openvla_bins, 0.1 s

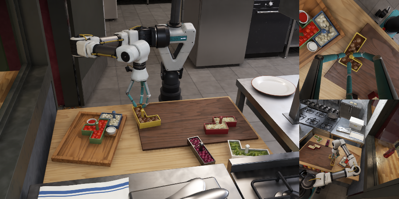R -49 24 1508, -1 86 51, 95 -15 27, 30, tips 0 -21 200, 19 11 200, -19 11 200. Base. Camera 1683, 0 -86 -51

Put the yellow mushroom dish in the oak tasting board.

128 128 128 128 128 128 44 128 128 128 128 128 128 128 128 128 128 128 128
